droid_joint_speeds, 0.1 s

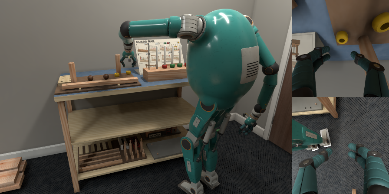R joints -33 17 -15 52 136 -15 -15, -99 -324 413, 30 13 -94, -24 -95 -21, 39, tips 0 -29 145, 12 28 147, -12 28 147. L joints 82 56 -85 77 86 -40 -77, 646 205 892, 47 -26 -84, 49 87 0, 52, tips 0 35 146, 12 -34 147, -12 -34 147. Torso joints 484. Base. Camera -697 1055 1237, 74 -56 -37, -61 -79 -1

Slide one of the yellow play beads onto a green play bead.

[0.00, 0.00, 0.00, 0.00, 0.00, 0.00, 0.00, 0.69, 0.000, 0.000, 0.000, 0.000, 0.000, 0.000, 0.000, 0.000, 0.000, -0.06, -0.05, -0.02, -0.05, -0.04, 0.06, 0.01, 0.58, 0.000, 0.000, 0.000, 0.000, 0.000, 0.000, 0.000, 0.000, 0.000, 0.000, 0.000, 0.000, 0.00]
